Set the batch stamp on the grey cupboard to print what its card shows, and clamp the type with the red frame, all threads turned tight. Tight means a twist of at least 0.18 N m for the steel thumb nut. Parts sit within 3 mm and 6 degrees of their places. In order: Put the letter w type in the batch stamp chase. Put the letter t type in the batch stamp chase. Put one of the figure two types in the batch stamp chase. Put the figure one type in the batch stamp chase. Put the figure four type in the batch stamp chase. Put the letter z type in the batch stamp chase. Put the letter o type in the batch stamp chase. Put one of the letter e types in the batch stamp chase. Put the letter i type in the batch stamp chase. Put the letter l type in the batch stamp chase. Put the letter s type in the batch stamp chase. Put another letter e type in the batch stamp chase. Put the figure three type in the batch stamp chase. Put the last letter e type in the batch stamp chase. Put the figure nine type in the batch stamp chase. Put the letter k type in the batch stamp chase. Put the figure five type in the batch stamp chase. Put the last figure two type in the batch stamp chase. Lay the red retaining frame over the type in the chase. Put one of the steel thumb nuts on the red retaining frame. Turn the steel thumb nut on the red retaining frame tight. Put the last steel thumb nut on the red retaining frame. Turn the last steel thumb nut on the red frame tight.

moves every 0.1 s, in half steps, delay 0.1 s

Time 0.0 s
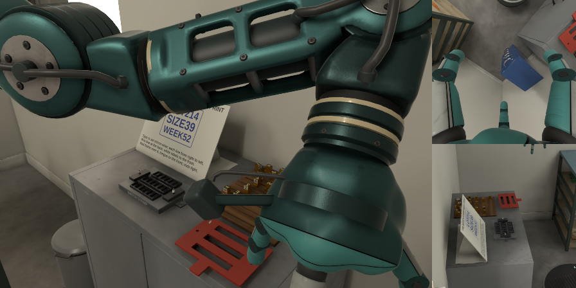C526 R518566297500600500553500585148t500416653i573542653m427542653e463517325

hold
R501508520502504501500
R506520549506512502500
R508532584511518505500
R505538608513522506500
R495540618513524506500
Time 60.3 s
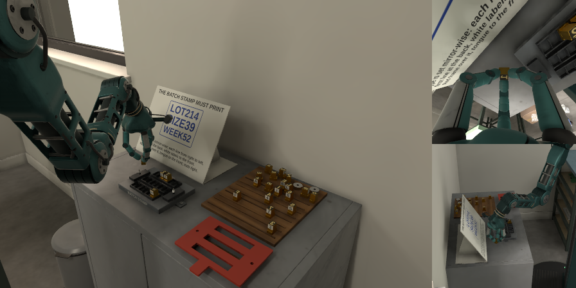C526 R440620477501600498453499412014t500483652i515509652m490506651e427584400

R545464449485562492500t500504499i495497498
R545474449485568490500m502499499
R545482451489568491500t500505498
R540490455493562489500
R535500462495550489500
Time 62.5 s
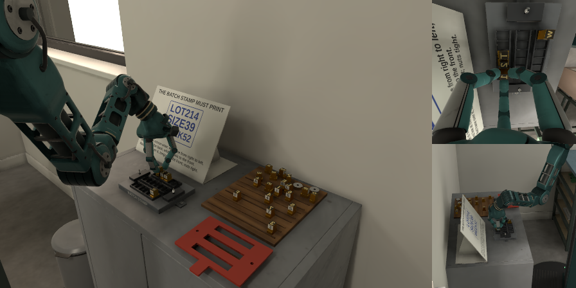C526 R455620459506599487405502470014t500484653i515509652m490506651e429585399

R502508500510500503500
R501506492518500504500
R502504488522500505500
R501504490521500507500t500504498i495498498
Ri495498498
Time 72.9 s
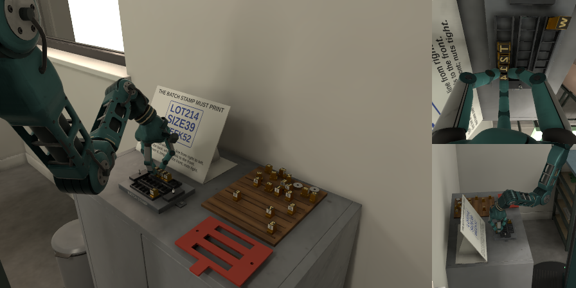C526 R452623461500600498405499468013t500483652i514508652m490506651e429587394

Ri493498497
Rt500504499i494499498
Rt500501500i498500500m501500500
Rt500499500i501500500m499500500
Ri501501500m499501500
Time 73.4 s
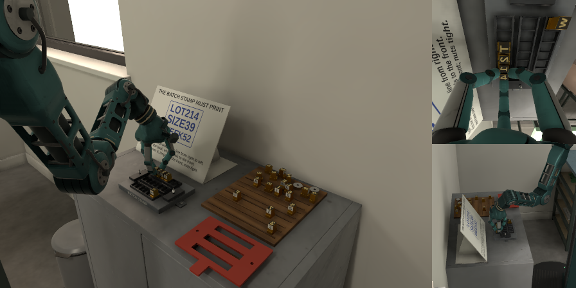C526 R452623461500600498405499468014t500483653i514508653m490506651e429587394

Rt500498499i502501499m498501500
Rm498501500
hold
Rm497502500
R500496500t500500501m496502501
R500480500m496502501
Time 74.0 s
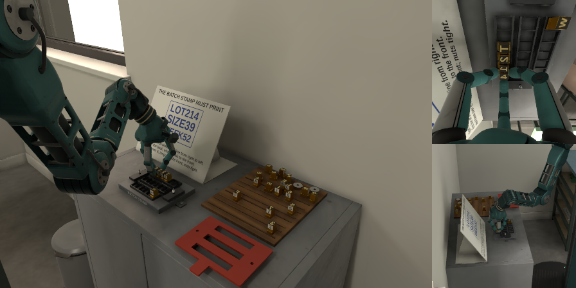C526 R452623461500600498405499468019t500480652i517510652m487507651e429587394

R504462499
R523454491502506500500m498501501
R551460482502516498500
R582466472504526499500
R607472465506534499500
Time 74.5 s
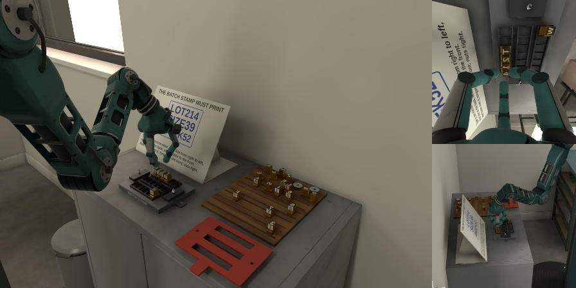C526 R457614459500600499404500473022t500480653i517510652m483510652e431586396

R620476463508540499500
R621480465508544497500
R623482469509546495500
R624484475509548495500
R625486482509548493500
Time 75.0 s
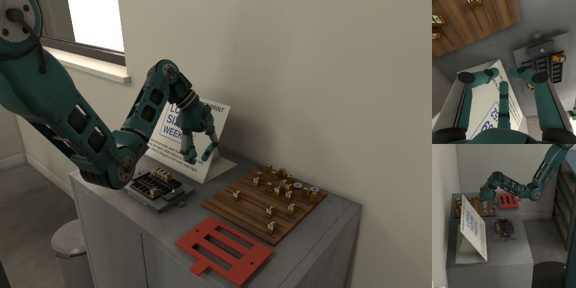C526 R487608450503600506400502508022t500480653i517510652m483510653e443584397

R627486488509548493500
R628488496509546491500
R627490502509544491500
R624494506507542491500
R622496509507540493500
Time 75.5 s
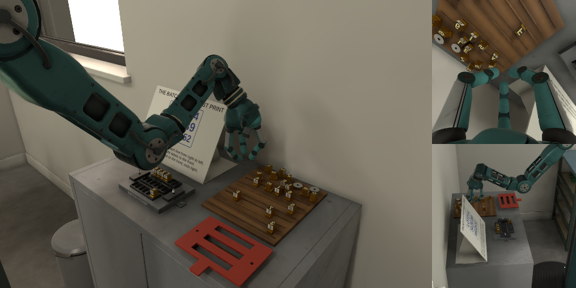C526 R520605448512599511413505549022t500480653i517510652m483510653e460574402

R611500512507534493500
R595504514505526493500
R565510512503516494500
R539514509502510496500
R518512504
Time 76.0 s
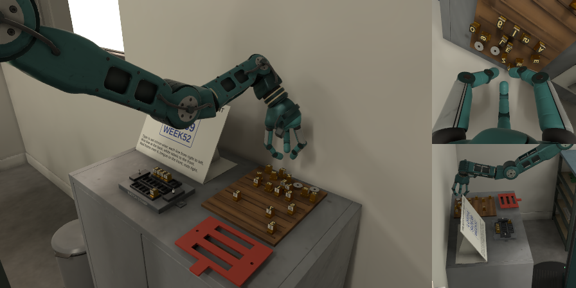C526 R547606450520597511430506571022t500480653i517510652m483510653e476554410

hold
hold
hold
hold
R498510502e498512500
R498526502e498528500
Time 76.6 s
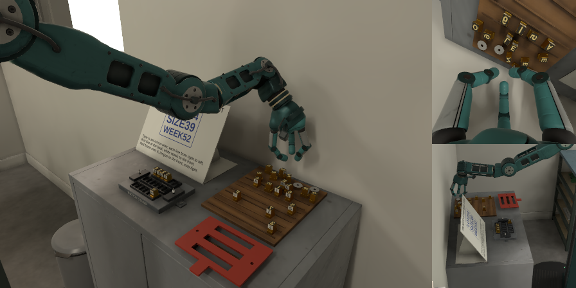C526 R549607451521597512431506572022t500480653i517510652m483510653e478552411

R500542500e500542500
R502548500e500546500
R502546500e500546500
R500536500e500540500
R500518500e498524500
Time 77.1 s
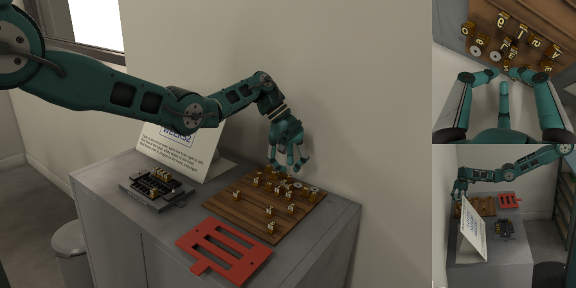C526 R549617451521597512431506572022t500480653i517510652m483510653e478561411

Re500506500
hold
hold
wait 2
R498502500
hold
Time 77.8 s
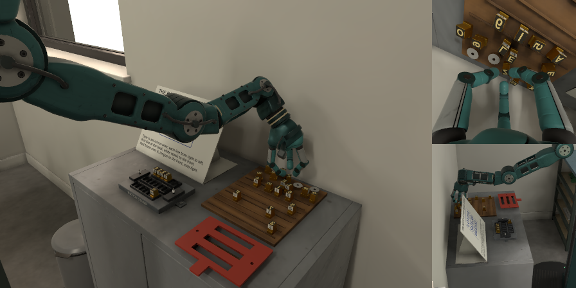C526 R549619451521597512431506572022t500480653i517510652m483510653e478564411

hold
hold
R500510500500502498500
R500520500
R500526500500502500500
R500524500
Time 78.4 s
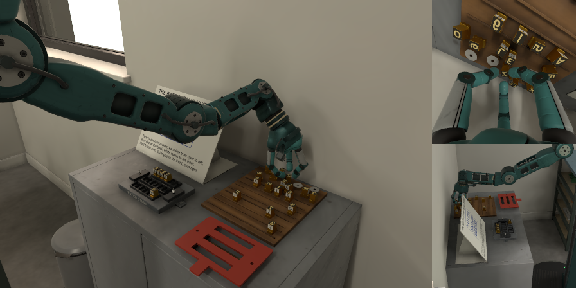C526 R549622451522597512432507573022t500480653i517510652m483510653e478565411

R500516500
hold
hold
hold
Rt500505500i496498501m505497500
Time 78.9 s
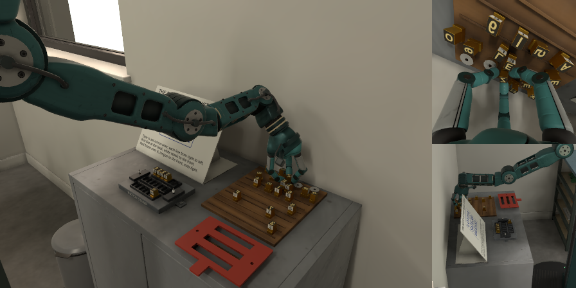C526 R549625451522597512432506573022t500481653i517510652m483510653e478564411

hold
Rt500506500i496498500
Rt500501499i498499499m501499499
Rt500504498i494497497m505497497
Rt500505497i493496496m507496496
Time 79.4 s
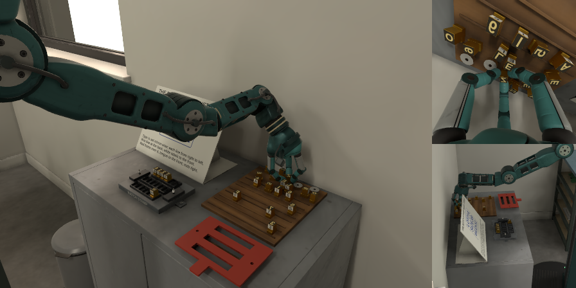C526 R549625451522597512432506573016t500484653i514508653m486508653e478564411

hold
Rm505497498
hold
hold
R500494500
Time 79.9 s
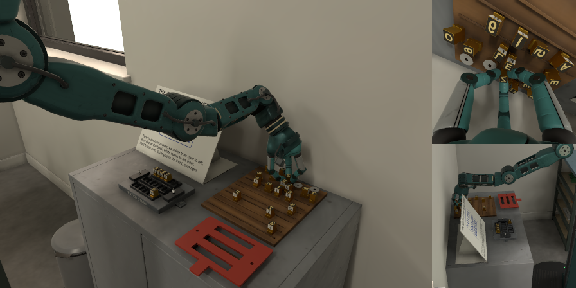C526 R549625451521597512432506573014t500485652i513508652m488507652e478564411

R500482500e500482500
R500464500e500464500
R500450500e500454500
R498450498e500456498
R500458500e500454500
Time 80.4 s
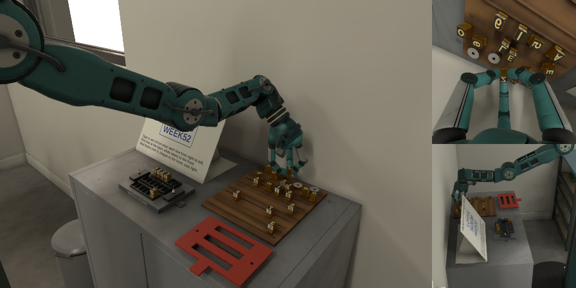C526 R549617451521597511432506573013t500485652i513508652m488507652e478558411

R500472500e502462500
hold
hold
Rt500505498i495496497m503498498
Ri495496498
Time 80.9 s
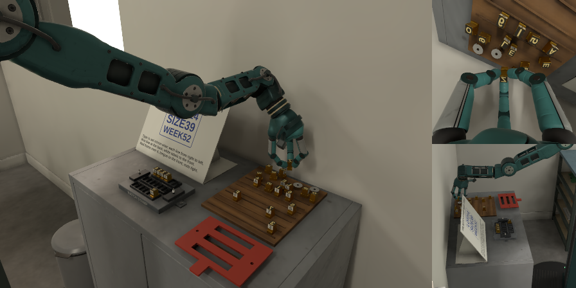C526 R549613451521597511432506573013t500485652i513508652m488507652e478551411

Ri495496498
R496496499504504499500i495496498
R482492498517510496500i495495497
R468490496527518493500i495495497
R453492492539530491500i495495497
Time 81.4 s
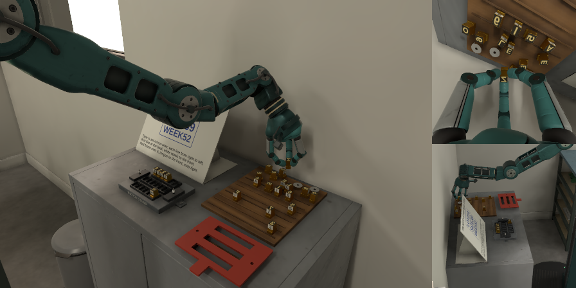C526 R547612451524596518436502577013t500485652i513508653m488507652e476556409

R442492493550538490500i495495497
R433498491558546491500i495495497
R430498493566552492500i495495497m503498499
R430500493567558494500i495495497
R430500495569560499500i495495497
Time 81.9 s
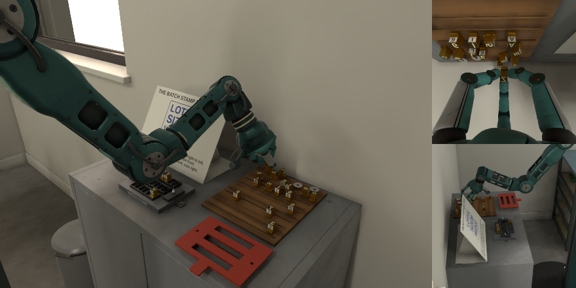C526 R531610450544576547468465588013t500485652i513508653m488507652e459579394

R430500495568560503500i495495497m503498499
R432502495566562506500i495495497
R434502496565564510500i495495497
R436502498562564516500i495495497
R436502498562564520500i495495497
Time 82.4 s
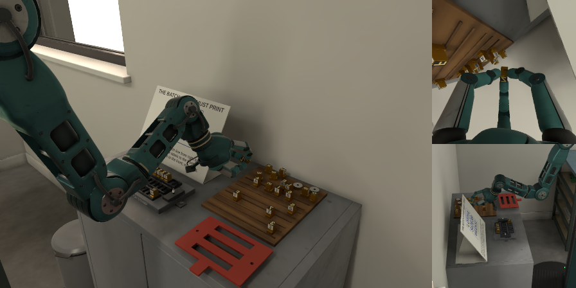C526 R514610449571548551514419557013t500485652i513508653m488507652e441590380

R436502498559566524500i495495497
R436502498557566529500i495495497m502498499
R436500498554566535500i495495497m502498499
R436500498552564539500i495495497m502498499
R436500498549564543500i495495497m502498499
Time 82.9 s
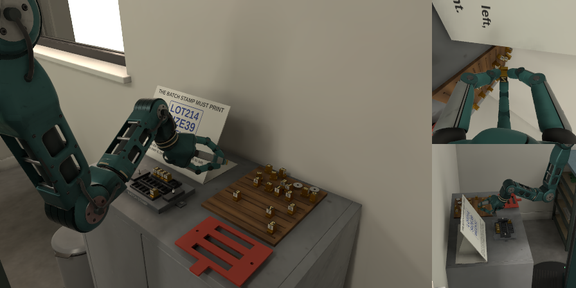C526 R497610448583548528551415492013t500485652i513508653m488507652e433593375

R434500498544564548500i495495497m502498499
R432500497542564554500i495495497m502498499
R432502495537562557500i495494497m502498499
R430502495533560561500i495494497m502498499
R428502495528558564500i495494497m502498499
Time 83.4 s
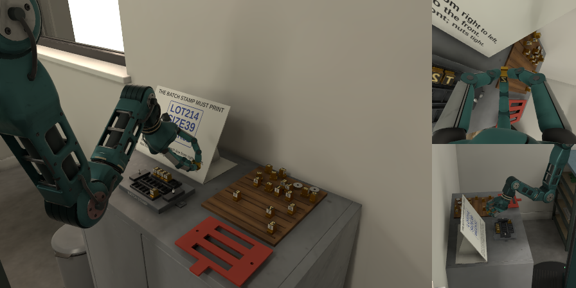C526 R481611447568573509561450438013t500485652i513508653m488507652e432592377

R426504495521556569500i495494497m502498499
R426508495516550567500i495494497m502498499
R432510493511542560500i495494497m502498499
R446514495506530545500i495494497m502498499
R466518498504520529500i495494497m502497499
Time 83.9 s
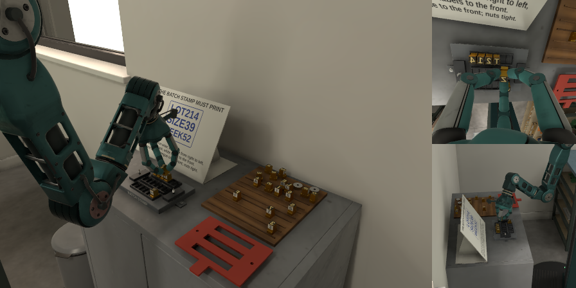C526 R459614445516599503537496407013t500485652i513508653m488507653e434592378

R482518498502510516500i495494497m502497499
R492510499i495494497m502497499
Ri495494497m502497498
Ri496495498m501498499
Rt500504498i497496498m500498499
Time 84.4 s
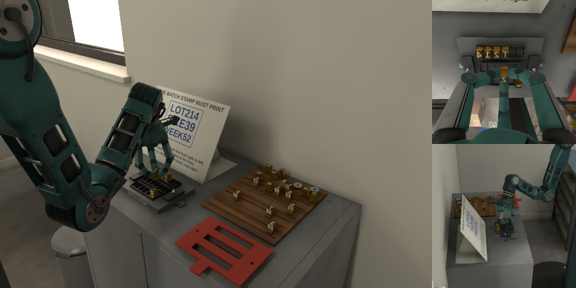C526 R455616445506600503531501405013t500485652i513508653m488507652e433593375

Ri496496497m501498499
Ri496496497m501498499
Ri496496497m501498499
Ri496496498m501498499
Ri496496498m501498499
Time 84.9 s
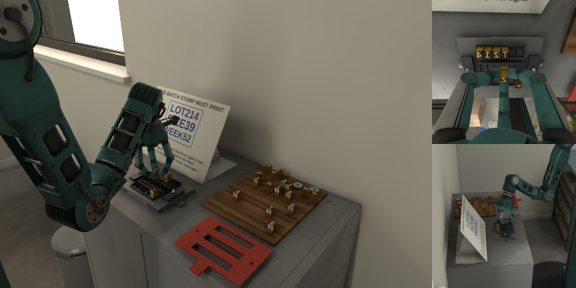C526 R455616445506600503531501405014t500485652i514508652m487507652e433593375

Ri496496498m501498499
R500500500494500503500i496496498m501498499
R500498500481502510500i496496498m501498500
R502506502478502511500i496496498m501498500
R504522502i496496497m501498499
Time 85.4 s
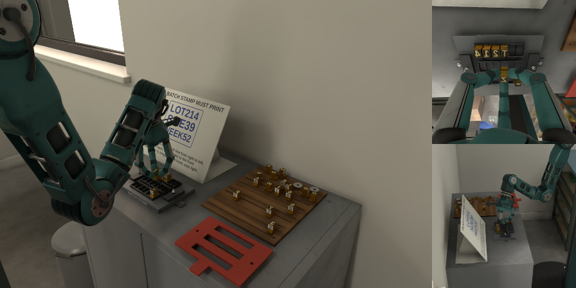C526 R455616445502600495530495405014t500485652i514508652m487507652e435592379

R502528498i496496498m501498499
R501518496500500500500i496496498m501498499
R498510498i496496498m501498499
R496508501i496496497m501498499
R498508502501500504500i496496497m501498499
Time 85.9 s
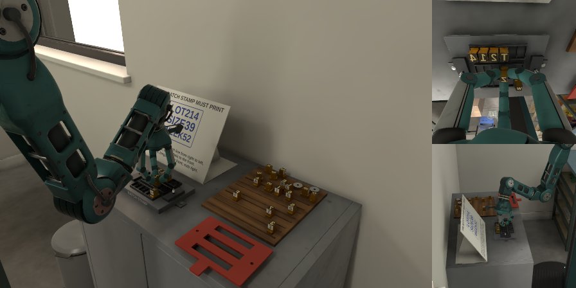C526 R455621445500600492530492405014t500485652i514508653m487507652e435591380

R504506501502500514500i496496497m501498499
R508506499503500521500i496496498m501498499
R508506497505500523500i496496498m501498499
R506504497504500519500i496496498m501498499
Ri496496498m501498500
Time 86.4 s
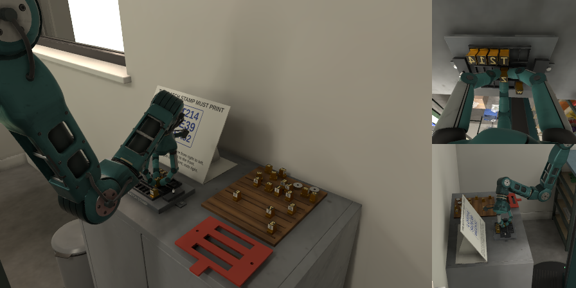C526 R456623445486599495531499405014t500485652i514508652m488507652e437591379

Ri496496498m501498500
Ri496496498m501498499
Ri496496498m501498499
Rt500502499i498498499m500499500
Rt500499500i500500499
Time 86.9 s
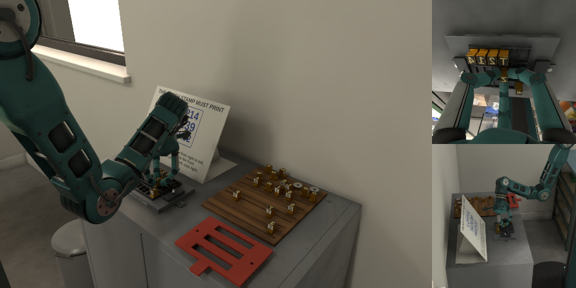C526 R456623445484598495531500405014t500485652i514508652m488507652e438591379

Ri501500500m499501500
Rt500498500i502501500m498501500
Rt500498500i502501500m497502500
R500500500t500498500i502501500
hold
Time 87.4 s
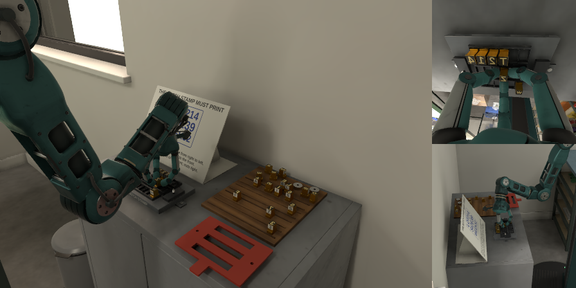C526 R456623445484599495531500405019t500482653i516509652m485509652e438591379

Rm498501500
R500488500t500499500
R500468500
R514460498500502500500
R539468495502504498500
R572480489502508496500
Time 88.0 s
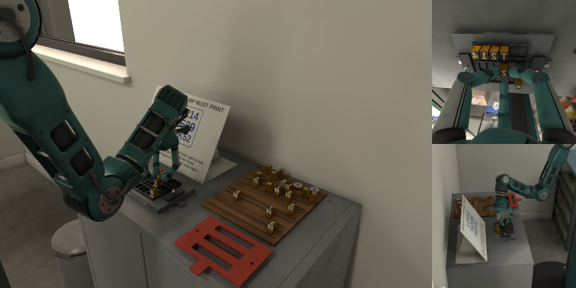C526 R457618444484599495531500405022t500480653i517510652m483510653e440590381

R603488483505514495500
R626492480507518493500
R632494478507518491500
R632496480505520489500
R632498480503522488500
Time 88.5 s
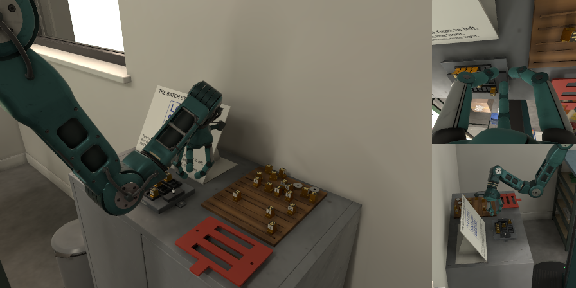C526 R483615440488599502519504402023t500480653i517510652m483510653e450587382

R630498480504522486500
R630498480502520486500
R630500480502520484500
R632500480500522484500
R632502480500522484500
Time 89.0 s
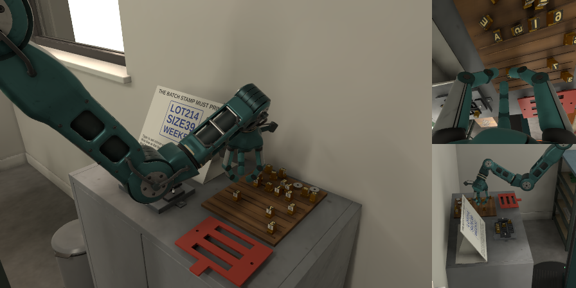C526 R518615435500600505501505400023t500480653i517510652m483510653e465581383

R630502480498520486500
R625504482498518486500
R619506483498516486500
R600508487498514488500
R576510491497510492500
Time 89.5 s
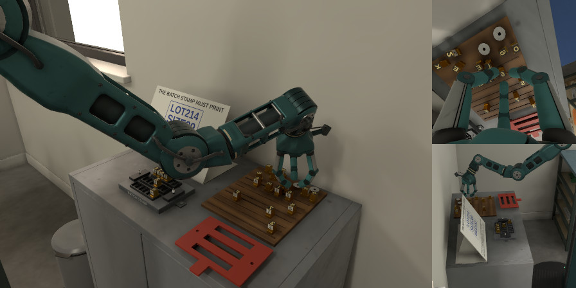C526 R551616430512599503484505401023t500480653i517510652m483510653e482568384

R545516496
R518520498
R502516500500500498500
R498508502
hold
